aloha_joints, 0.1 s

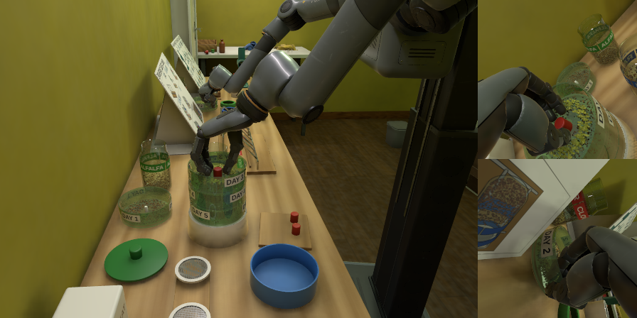R joints 66 54 -114 67 37 -60 97, 639 -492 834, -16 -49 -86, 81 -57 17, 1, tips 17 35 124, 24 53 125, 6 52 125, -13 55 121. L joints -45 130 -1 120 -7 -18 127, 482 358 957, 6 5 -100, -100 5 -6, 20, tips 16 -28 124, 25 -65 125, 6 -64 125, -14 -62 121. Torso joints 722. Base. Camera 384 983 1273, 8 -90 -43, -100 -9 1
[-0.785, 2.263, -0.013, 2.100, -0.129, -0.310, 2.214, 0.21, 0.016, -0.028, 0.124, 0.025, -0.065, 0.125, 0.006, -0.064, 0.125, -0.014, -0.062, 0.121, 1.146, 0.944, -1.983, 1.176, 0.648, -1.051, 1.693, 0.01, 0.017, 0.035, 0.124, 0.024, 0.053, 0.125, 0.006, 0.052, 0.125, -0.013, 0.055, 0.121, 0.722, 0.000, 0.000, 0.000]

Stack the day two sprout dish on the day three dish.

[-0.760, 2.264, -0.034, 2.106, -0.122, -0.307, 2.209, 0.20, 0.016, -0.028, 0.124, 0.025, -0.065, 0.125, 0.006, -0.065, 0.125, -0.014, -0.065, 0.121, 1.145, 0.944, -1.984, 1.176, 0.647, -1.051, 1.695, 0.01, 0.022, 0.070, 0.106, 0.022, 0.033, 0.115, 0.006, 0.045, 0.119, -0.013, 0.049, 0.119, 0.722, 0.000, 0.000, 0.000]
